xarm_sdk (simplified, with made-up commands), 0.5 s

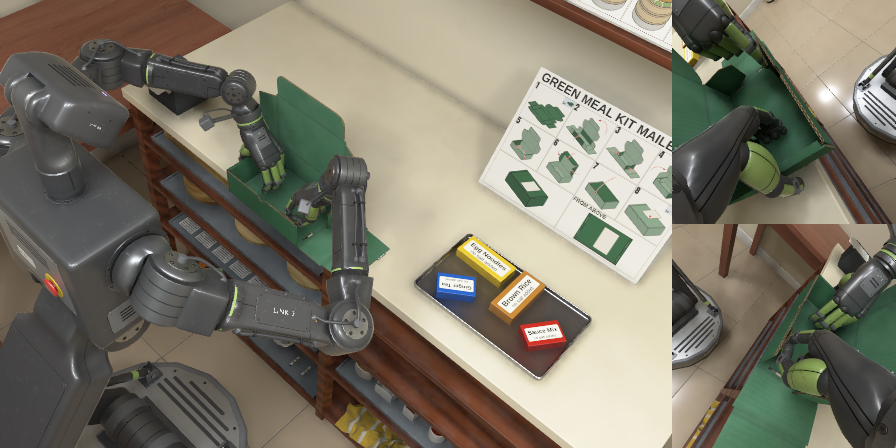R 439 -151 900, 0 -16 -99, -1 99 -16, 0, tips 33 78 94, 27 108 122, 5 40 64, -10 37 59, -22 38 55. L 474 67 876, 0 22 -98, 3 97 22, 66, tips 15 -6 125, 21 -87 125, 4 -88 125, -12 -88 122, -27 -88 110. Base. Camera -288 -831 2084, 50 42 -76, 68 -73 5
right.set_servo_cartesian([439.0, -150.7, 900.1, -170.8, -0.1, -179.6])
right.set_gripper_position(0)
right.move_thumb(32.8, 77.7, 94.1)
right.move_index(27.5, 108.0, 122.5)
right.move_middle(5.3, 40.1, 63.8)
right.move_ring(-10.3, 37.1, 59.0)
right.move_little(-22.3, 37.7, 54.5)
left.set_servo_cartesian([473.5, 66.5, 875.9, 167.3, -0.1, 178.4])
left.set_gripper_position(585)
left.move_thumb(14.5, -6.4, 124.7)
left.move_index(20.9, -87.3, 125.2)
left.move_middle(4.0, -87.7, 125.1)
left.move_ring(-12.4, -87.5, 121.7)
left.move_little(-27.3, -88.0, 109.6)
base.move(0.0, 0.0, 0.0)

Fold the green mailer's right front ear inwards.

right.set_servo_cartesian([443.5, -156.8, 899.6, -170.9, -0.3, -181.7])
right.move_thumb(32.7, 77.6, 94.1)
right.move_index(28.5, 110.5, 120.5)
right.move_middle(5.3, 40.1, 63.7)
right.move_ring(-10.4, 37.1, 58.9)
right.move_little(-22.1, 37.8, 54.5)
left.set_servo_cartesian([473.6, 71.8, 864.7, 165.1, -0.3, 178.6])
left.set_gripper_position(582)
left.move_thumb(14.2, -6.7, 124.1)
left.move_index(20.6, -86.8, 125.8)
left.move_middle(3.8, -87.4, 125.8)
left.move_ring(-12.4, -87.7, 121.7)
left.move_little(-27.8, -89.8, 108.6)
base.move(0.0, -0.1, 0.0)
